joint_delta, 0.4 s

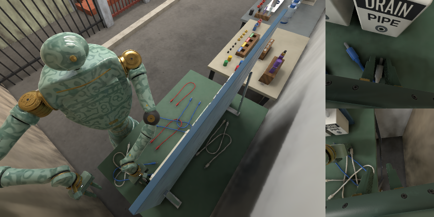R joints 83 63 -102 122 68 -58 60, 454 -225 993, 44 25 -86, 47 -88 -1, 30. L joints 62 -3 -103 58 56 -81 126, 518 3 815, 49 17 -86, 32 -95 0, 21. Torso joints 417. Base. Camera 682 92 1859, -46 22 -86, 51 86 -6

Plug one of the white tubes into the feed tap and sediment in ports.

R500501500500501501499500 L488499498516497485520500 B500500500
